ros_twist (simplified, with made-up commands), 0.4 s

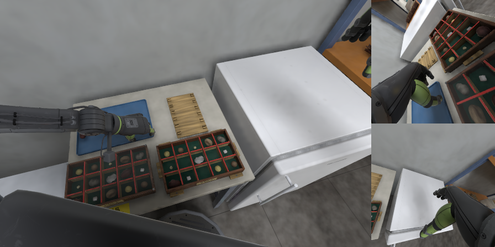R 471 -259 443, 0 0 -100, 100 0 0, 96, tips 15 -12 123, 21 106 124, 4 106 125, -13 107 122, -28 104 102. L 388 242 68, 20 11 -97, -52 85 -1, 33, tips 15 -13 124, 15 -79 125, 6 -43 74, -10 -40 66, -22 -39 60. Base. Head 12 56. Camera 92 15 658, 54 11 -83, 20 -98 0

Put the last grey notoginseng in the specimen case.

right_twist: {linear: {x: 0.000, y: 0.000, z: 0.000}, angular: {x: 0.00, y: 0.00, z: 0.00}}
right_gripper: {position: 0.096}
right_thumb: {thumb_x: 0.000, thumb_y: 0.000, thumb_z: 0.000}
right_index: {index_x: 0.000, index_y: 0.000, index_z: 0.000}
right_middle: {middle_x: 0.000, middle_y: 0.000, middle_z: 0.000}
right_ring: {ring_x: 0.000, ring_y: 0.000, ring_z: 0.000}
right_little: {little_x: 0.000, little_y: 0.000, little_z: 0.000}
left_twist: {linear: {x: 0.082, y: 0.200, z: -0.026}, angular: {x: 0.12, y: -0.12, z: 0.30}}
left_gripper: {position: 0.033}
left_thumb: {thumb_x: 0.001, thumb_y: -0.003, thumb_z: -0.001}
left_index: {index_x: 0.000, index_y: 0.000, index_z: 0.000}
left_middle: {middle_x: 0.000, middle_y: 0.000, middle_z: 0.000}
left_ring: {ring_x: 0.000, ring_y: 0.000, ring_z: 0.000}
left_little: {little_x: 0.000, little_y: 0.000, little_z: 0.000}
cmd_vel: {linear: {x: 0.000, y: 0.000}, angular: {z: 0.000}}
head: {pan: 0.00, tilt: 0.00}
